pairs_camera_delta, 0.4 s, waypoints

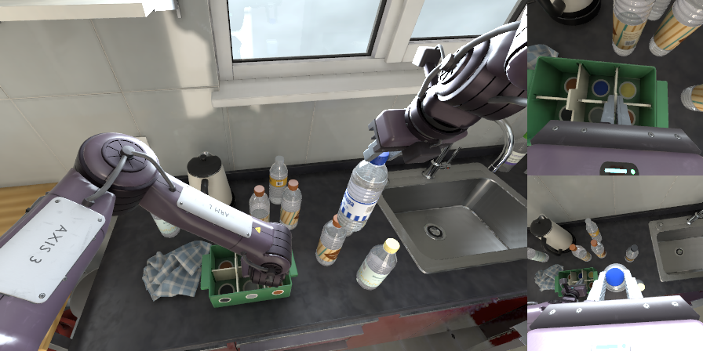R 216 -40 434, -5 27 96, 100 -7 7, 31. L -6 252 690, -6 29 96, 99 -10 9, 3. Base. Head 0 44. Camera 1531, 0 -72 -69

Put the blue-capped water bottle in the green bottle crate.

R: position x=+0 y=-1 z=-2 rotation rx=+0.2 ry=+0.0 rz=+0.0 grip=-30 | L: position x=+0 y=+0 z=+0 rotation rx=+0.0 ry=+0.0 rz=-0.1 grip=+11 | base forward=+0 left=+0 turn_left=+0.0 | head pan=+0.1 tilt=+0.0
